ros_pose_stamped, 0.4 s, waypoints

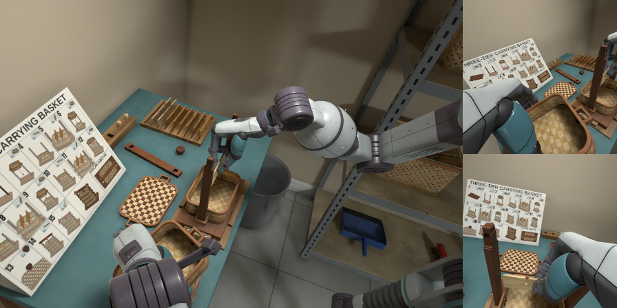R 601 -129 172, 12 33 -94, 97 -25 3, 0, tips 21 48 153, 25 67 155, 9 55 79. L 627 181 185, -15 -31 -94, -90 44 0, 119, tips 23 24 147, 30 -117 154, 6 -115 154. Base. Camera 487 456 795, 10 -71 -69, -95 -28 15
right_pose: {position: {x: 0.6007, y: -0.1286, z: 0.1717}, orientation: {x: -0.778, y: -0.603, z: -0.149, w: 0.097}}
right_gripper: {position: 0.0000}
right_thumb: {thumb_x: 0.0214, thumb_y: 0.0480, thumb_z: 0.1531}
right_index: {index_x: 0.0246, index_y: 0.0671, index_z: 0.1553}
right_middle: {middle_x: 0.0085, middle_y: 0.0550, middle_z: 0.0794}
left_pose: {position: {x: 0.6275, y: 0.1813, z: 0.1853}, orientation: {x: 0.519, y: -0.836, z: 0.094, w: 0.150}}
left_gripper: {position: 0.1190}
left_thumb: {thumb_x: 0.0232, thumb_y: 0.0238, thumb_z: 0.1473}
left_index: {index_x: 0.0296, index_y: -0.1170, index_z: 0.1543}
left_middle: {middle_x: 0.0058, middle_y: -0.1151, middle_z: 0.1545}
base: {forward: 0.0000, left: 0.0000, turn_left: 0.000}

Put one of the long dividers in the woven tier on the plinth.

right_pose: {position: {x: 0.5982, y: -0.1283, z: 0.1413}, orientation: {x: -0.777, y: -0.603, z: -0.148, w: 0.098}}
right_thumb: {thumb_x: 0.0226, thumb_y: 0.0579, thumb_z: 0.1502}
right_index: {index_x: 0.0260, index_y: 0.0576, index_z: 0.1522}
right_middle: {middle_x: 0.0085, middle_y: 0.0551, middle_z: 0.0793}
left_pose: {position: {x: 0.6279, y: 0.1813, z: 0.1857}, orientation: {x: 0.519, y: -0.836, z: 0.093, w: 0.150}}
left_gripper: {position: 0.1047}
left_thumb: {thumb_x: 0.0212, thumb_y: 0.0192, thumb_z: 0.1487}
left_index: {index_x: 0.0302, index_y: -0.1155, index_z: 0.1545}
left_middle: {middle_x: 0.0056, middle_y: -0.1024, middle_z: 0.1535}
base: {forward: -0.0001, left: 0.0000, turn_left: 0.000}
